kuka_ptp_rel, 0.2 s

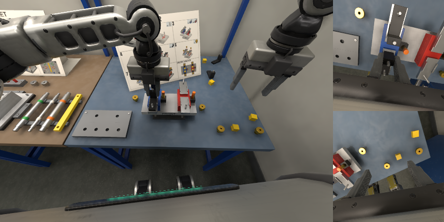R joints 102 72 -87 124 101 -100 -105, 344 -284 186, 0 0 -100, -38 -93 0, 82. L joints 91 18 -86 100 -90 94 -106, 405 11 137, 3 0 -100, -14 -99 -1, 23. Torso joints 384. Base. Head -6 54. Camera 112 -7 427, 58 -6 -81, -10 -100 0

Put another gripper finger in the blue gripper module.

L: PTP_REL {A1 -0.10, A2 0.10, A3 -0.07, A4 0.35, A5 -0.15, A6 -0.13, A7 0.24}
L: GRIP(34.1)
